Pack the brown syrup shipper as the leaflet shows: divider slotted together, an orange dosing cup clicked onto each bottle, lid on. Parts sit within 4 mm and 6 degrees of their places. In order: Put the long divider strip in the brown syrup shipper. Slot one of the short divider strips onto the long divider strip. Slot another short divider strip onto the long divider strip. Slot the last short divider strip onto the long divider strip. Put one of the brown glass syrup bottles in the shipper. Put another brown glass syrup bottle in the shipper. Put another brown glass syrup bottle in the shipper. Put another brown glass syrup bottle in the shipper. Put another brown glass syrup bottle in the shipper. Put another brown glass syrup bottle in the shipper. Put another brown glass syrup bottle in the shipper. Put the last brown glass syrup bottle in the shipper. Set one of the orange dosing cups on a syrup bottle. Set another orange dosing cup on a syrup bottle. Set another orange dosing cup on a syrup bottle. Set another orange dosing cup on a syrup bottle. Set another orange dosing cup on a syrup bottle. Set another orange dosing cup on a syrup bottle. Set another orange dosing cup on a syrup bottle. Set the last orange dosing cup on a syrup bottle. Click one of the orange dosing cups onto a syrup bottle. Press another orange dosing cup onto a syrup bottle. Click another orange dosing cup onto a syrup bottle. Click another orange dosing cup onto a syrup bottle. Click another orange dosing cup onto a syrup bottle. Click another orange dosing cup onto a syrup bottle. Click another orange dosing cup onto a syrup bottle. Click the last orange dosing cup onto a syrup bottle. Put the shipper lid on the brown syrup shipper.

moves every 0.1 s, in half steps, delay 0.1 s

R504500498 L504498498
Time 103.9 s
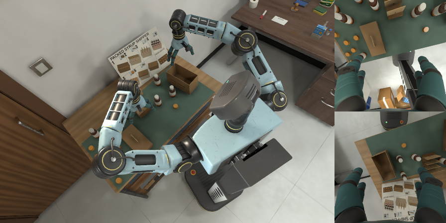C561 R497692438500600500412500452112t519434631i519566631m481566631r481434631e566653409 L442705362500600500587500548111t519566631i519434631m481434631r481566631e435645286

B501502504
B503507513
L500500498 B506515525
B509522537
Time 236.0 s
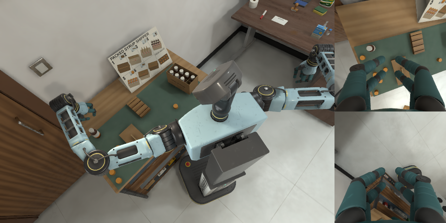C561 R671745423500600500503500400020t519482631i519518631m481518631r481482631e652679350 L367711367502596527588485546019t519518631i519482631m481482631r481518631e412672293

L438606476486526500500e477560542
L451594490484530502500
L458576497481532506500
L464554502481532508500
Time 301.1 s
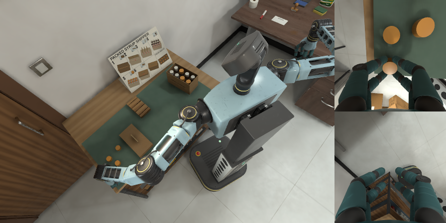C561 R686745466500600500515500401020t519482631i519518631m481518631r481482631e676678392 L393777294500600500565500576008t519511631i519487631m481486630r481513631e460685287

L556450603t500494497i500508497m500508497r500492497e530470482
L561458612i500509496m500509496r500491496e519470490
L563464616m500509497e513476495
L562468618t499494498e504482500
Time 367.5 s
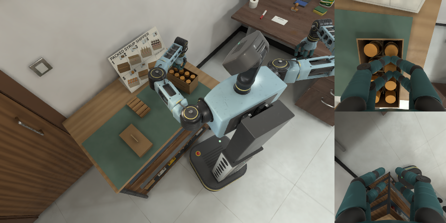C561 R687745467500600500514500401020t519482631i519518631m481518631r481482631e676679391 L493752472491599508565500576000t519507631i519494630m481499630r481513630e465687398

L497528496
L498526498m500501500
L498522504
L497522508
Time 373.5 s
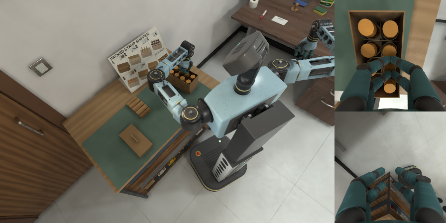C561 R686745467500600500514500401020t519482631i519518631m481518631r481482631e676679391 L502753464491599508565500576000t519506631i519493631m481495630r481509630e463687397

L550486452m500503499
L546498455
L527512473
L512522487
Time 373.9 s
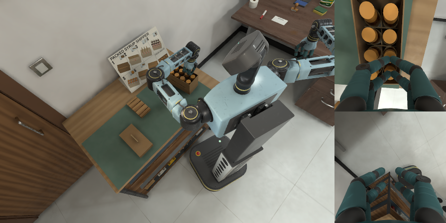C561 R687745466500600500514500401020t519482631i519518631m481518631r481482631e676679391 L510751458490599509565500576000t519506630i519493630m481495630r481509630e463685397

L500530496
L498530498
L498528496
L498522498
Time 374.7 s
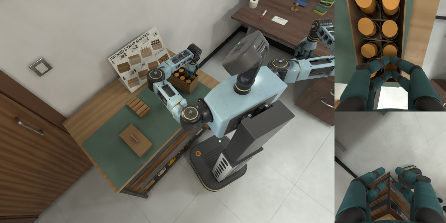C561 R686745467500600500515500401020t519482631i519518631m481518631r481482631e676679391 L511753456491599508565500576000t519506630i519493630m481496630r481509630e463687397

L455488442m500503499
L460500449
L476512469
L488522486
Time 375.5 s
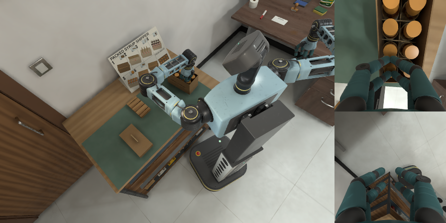C561 R687745466500600500515500401020t519482631i519518631m481518631r481482631e676678391 L503753447491599509565499576000t519506630i519493630m481496629r481509630e454686389

L496502500
L500476500
L509440505496500498500
L523410507493500491500
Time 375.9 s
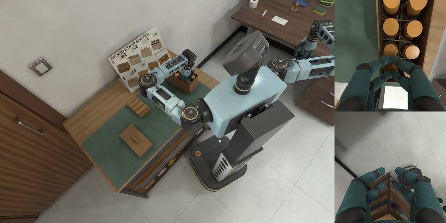C561 R686745467500600500515500401020t519482631i519518631m481518631r481482631e676679391 L503753447491599508565500576000t519506630i519493631m481496630r481509630e454686389

L529408508491500489500
L529424508491502489500
L517454506
L508480503497500496500
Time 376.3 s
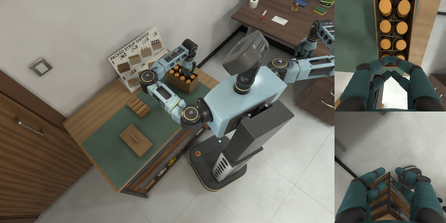C561 R687745466500600500514500401020t519482631i519518631m481518631r481482631e676679391 L508738448497600503565500576000t519506630i519493631m481496630r481509630e456681391

hold
hold
hold
L502490496
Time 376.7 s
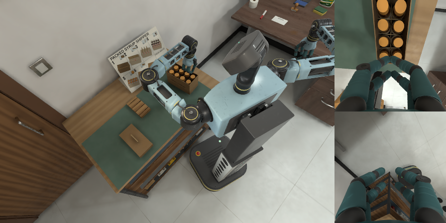C561 R686745467500600500514500401020t519482631i519518631m481518631r481482631e676678391 L509735449499600501565500576000t519506630i519493631m481496630r481509630e457680392

L506482499498500498500t500499499
L506484501
hold
L500498498r500496499
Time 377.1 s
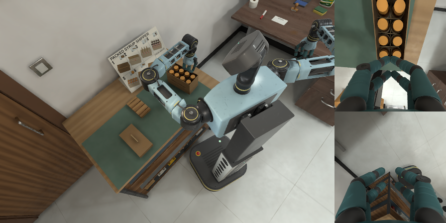C561 R686745467500600500514500401020t519482631i519518631m481518631r481482631e676679391 L510733449500600500565500576000t519507630i519493630m481496630r481509630e458679392

hold
hold
L479496477t500499500i500501499m500502499r500498499
L457494455500502500500t500506500i500494500m500495500r500503500
L432498427t500513501i500487501m500487501r500509501
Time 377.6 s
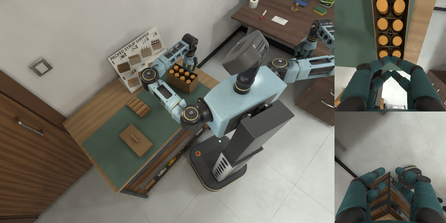C561 R687745467500600500514500401020t519482631i519518631m481518631r481482631e676679391 L508733448500600501565500576000t519507630i519493630m481495630r481509631e455679389

L416506411t500514501i500486501m500485501r500511501e428500411
L407512402498502500500m500489501e428500395
L405514400498502500500t500504500i500495500r500505500
L407516400t500500499i500499500
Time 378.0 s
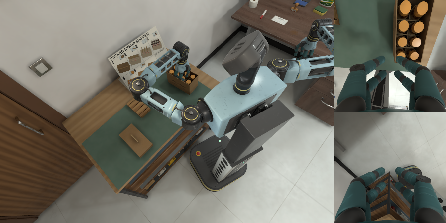C561 R686745466500600500514500401020t519482631i519518631m481518631r481482631e676679391 L495733435500600501566499575023t519520631i519481631m481483631r481518631e444679377

L407518400498502500500t500499500
L405520400
L405520400498504502500i500501500
L405520400t500499500r500499500
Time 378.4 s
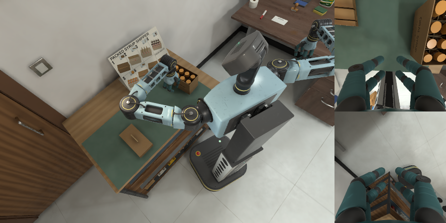C561 R686745466500600500514500401020t519482631i519518631m481518631r481482631e676679391 L478737418500600502567498574024t519520631i519480631m481481631r481520631e435682353

L405520400i500501500
L405522400498502500500
L405522400
L407524400498504500500
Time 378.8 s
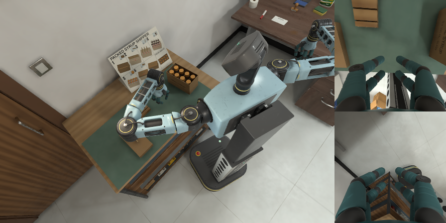C561 R686745466500600500514500401020t519482631i519518631m481518631r481482631e676679391 L459741399501600502568499573023t519520631i519480631m481481631r481519631e437686322

L407524400
L407526400498502502500
L405528400498502502500
Re500500498 L407530402e553504426
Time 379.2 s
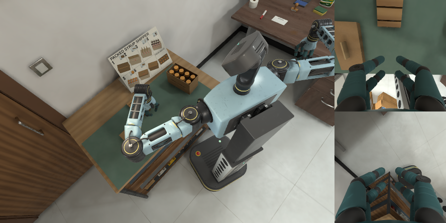C561 R686745466500600500514500401020t519482631i519518631m481518631r481482631e676679391 L444745384501600501569498572022t519520631i519481631m481481631r481519631e443687306

L407534402498502502500e550504438
L409538404e544508451
L412544409500502502500
L423548420500502502500
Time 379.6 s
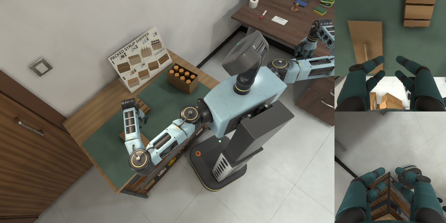C561 R686745466500600500514500401020t519482631i519518631m481518631r481482631e676679391 L428751367501600501570499571022t519520631i519481631m481481631r481519631e452688294

L437550434
L459544457
L477536475
L491522489
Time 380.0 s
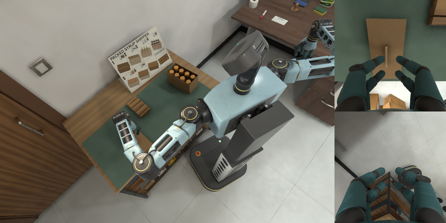C561 R686745466500600500514500401020t519482631i519518631m481518631r481482631e676679391 L415760354501600501571499570022t519520631i519481631m481481631r481519631e455687291

L497510496
hold
hold
L500500500
hold
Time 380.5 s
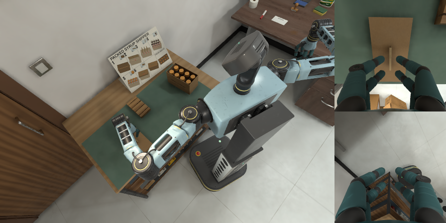C561 R686745466500600500514500401020t519482631i519518631m481518631r481482631e676679391 L415762353500600501571500570022t519520631i519481631m481481631r481519631e455687291

hold
L500500502
L500500504
hold
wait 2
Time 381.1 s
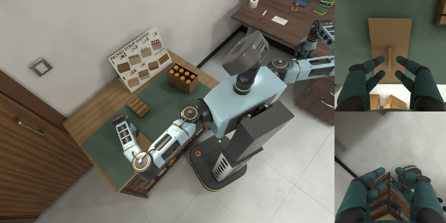C561 R686745466500600500514500401020t519482631i519518631m481518631r481482631e676679391 L415762354500600501571500570022t519520631i519481631m481481631r481519631e454687291

L500518498498502500500
L500538496
L500550496
L500550498t500495500i500505500m500505500r500495500e491506511
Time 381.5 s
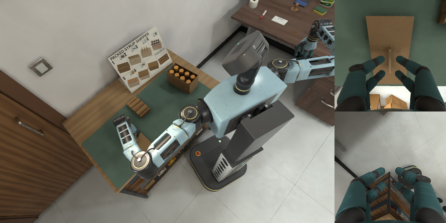C561 R686745466500600500514500401020t519482631i519518631m481518631r481482631e676679391 L415767354500600500572500570022t519520631i519481631m481481631r481519631e453687293

L500540498
L500528498t500495500i500505500m500505500r500495500
L500514500t500495500i500505500m500506500r500495500
L502506500t500495500i500505500m500505500r500495500
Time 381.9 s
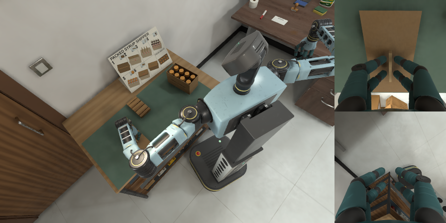C561 R686745466500600500514500401020t519482631i519518631m481518631r481482631e676679391 L415773353500600500572500570011t519514631i519486631m481486631r481514631e452688294

Lt500495500i500505500m500505500r500495500
Lt500495500i500505500m500506500r500495500
Lt500495500i500505500m500506500r500495500
Lt500497499i500505498m500505498r500495498
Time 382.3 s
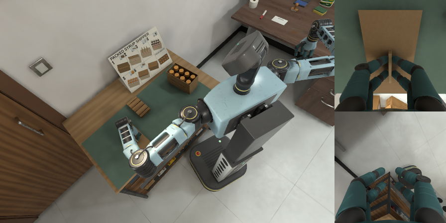C561 R686745466500600500514500401020t519482631i519518631m481518631r481482631e676679391 L415773353500600500572500570003t519509632i519490632m481490632r481510632e452688294

Lt500491495i500514493m500514493r500486493
L500498500t500486492i500522488m500522487r500478488
L505478509t500485491i500523486m500524486r500477486
L515458522i500523487
L535446546t500486493
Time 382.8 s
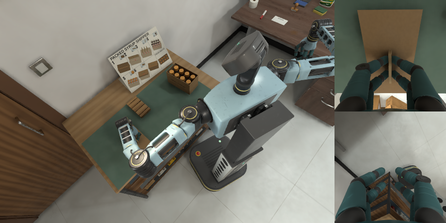C561 R686745466500600500514500401020t519482631i519518631m481518631r481482631e676679391 L415772354500600500572500570000t519508630i519491631m481492631r481508631e452688294

L554444571500498500500
L566450589
L569456595
L571460597500498498500
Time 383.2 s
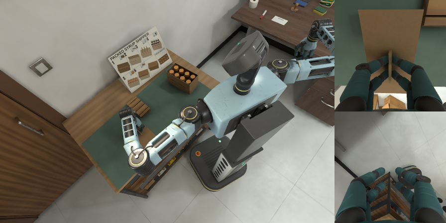C561 R686745466500600500514500401020t519482631i519518631m481518631r481482631e676679391 L423763365499600500571501570000t519508630i519492631m481492631r481508631e450687296

L573464597500496498500
L575466598
L575466598
L575468598502498500500
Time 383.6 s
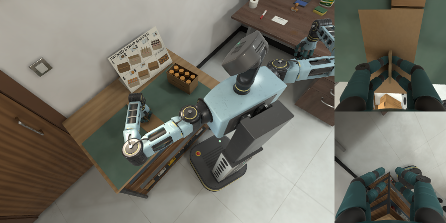C561 R686745466500600500514500401020t519482631i519518631m481518631r481482631e676679391 L437756383500600499570501572000t519508630i519492631m481492631r481508631e442687308

L573468597502498500500e463494602
Re498494500 L573470597e471488609
L573470597500498498500
L573470597
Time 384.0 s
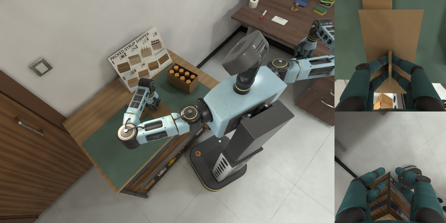C561 R686745466500600500514500401020t519482631i519518631m481518631r481482631e676678392 L451750401500600499569501572000t519508630i519492631m481492631r481508631e435686326

L573470597502496498500
L575470598
L575472596
L575474598502498500500
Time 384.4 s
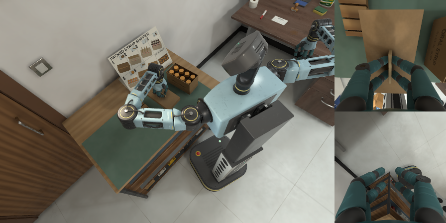C561 R686745467500600500514500401020t519482631i519518631m481518631r481482631e676678392 L464745419500600499568501574000t519508630i519492631m481492631r481508631e434684349

L575476598
L573478597502498500500
L571480593
L562484584502498498500
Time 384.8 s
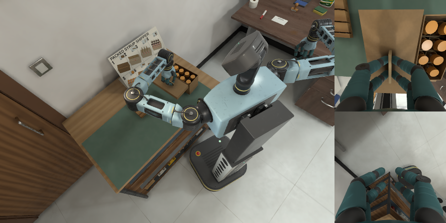C561 R686745467500600500514500401020t519482631i519518631m481518631r481482631e676678391 L480740439500600499567501575000t519508630i519492631m481492631r481508631e443681375

L552492569
L536502549504498500500e536496549
L522508531504498500500
L508506513
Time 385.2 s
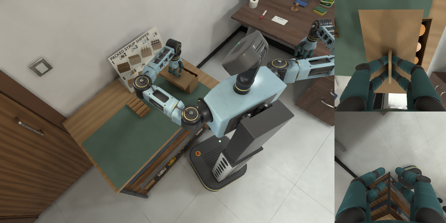C561 R686745467500600500514500401020t519482631i519518631m481518631r481482631e676678391 L489739450500600499566501575000t519508630i519492631m481492631r481508631e450681384

hold
L498500498
L498500498
hold
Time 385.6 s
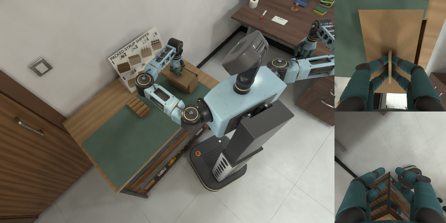C561 R686745466500600500514500401020t519482631i519518631m481518631r481482631e676678391 L490740452500600500565500576000t519508630i519492631m481492631r481508631e451681386

hold
hold
L498498496
L497498494
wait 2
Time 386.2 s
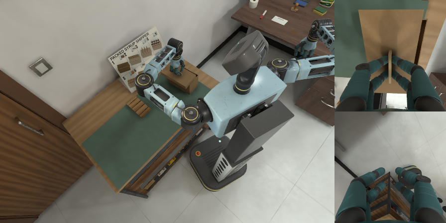C561 R686745466500600500514500401020t519482631i519518631m481518631r481482631e676678391 L490740452500600500566500575000t519508630i519492631m481492631r481508631e451681386

hold
L514502516498500500500
L528506534496500502500t500487494m500524486
L535508541
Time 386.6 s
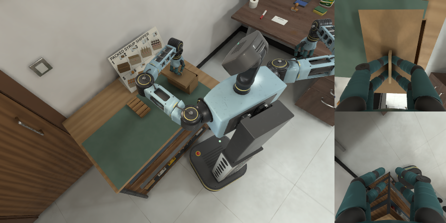C561 R686745466500600500514500401020t519482631i519518631m481518631r481482631e676678391 L491740454500600499566501575000t519508630i519492631m481492631r481508631e452681387

L530508536498500502500
L519510524
L510514513500500500500
L505518505500500500500
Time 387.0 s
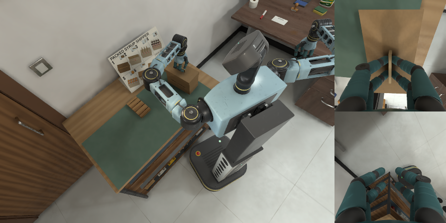C561 R687745467500600500514500401020t519482631i519518631m481518631r481482631e676678391 L496742460499600497566503575000t519508630i519492631m481492631r481508631e459682394

L502522500
L500528498
L500532498
L500532496
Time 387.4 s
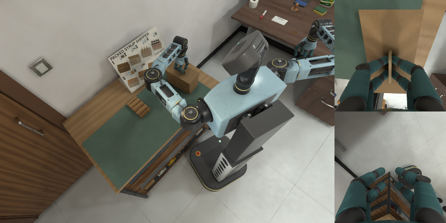C561 R686745467500600500514500401020t519482631i519518631m481518631r481482631e676678391 L497747461499600497566503575000t519508630i519492631m481492631r481508631e461685395

L498528496
L498516496
hold
hold
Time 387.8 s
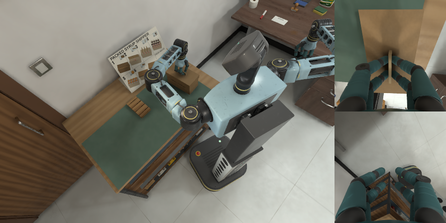C561 R686745466500600500514500401020t519482631i519518631m481518631r481482631e676678391 L497751461499600497566503575000t519508630i519492631m481492631r481508631e461686395

hold
L498502498t500490496i500517491m500518490r500483491
Lt500497499i500506498m500507497r500494498
Lt500501500i500499500m500499500r500501500
Lt500503500i500497500m500497500r500503500
Lt500505500i500495500m500495500r500505500
Lt500509500i500491500m500491500r500509500
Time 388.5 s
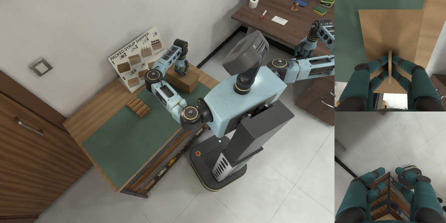C561 R686745467500600500514500401020t519482631i519518631m481518631r481482631e676678391 L497751461499600497566503575006t519511631i519489631m481489631r481511631e461686395

Li500493500
Lt500504500m500495500r500505500
hold
hold
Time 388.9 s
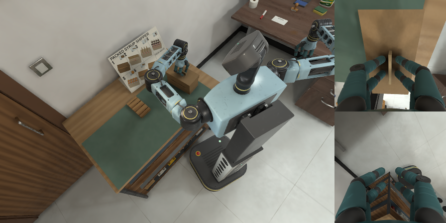C561 R686745466500600500514500401020t519482631i519518631m481518631r481482631e676678391 L497751461499600497566503575019t519518631i519482631m481482631r481518631e461686395

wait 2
L500496496
L500478496
L503456494t500507501i500494500m500494500r500506500
L524442487502500500500t500510501i500490500m500490500r500510500
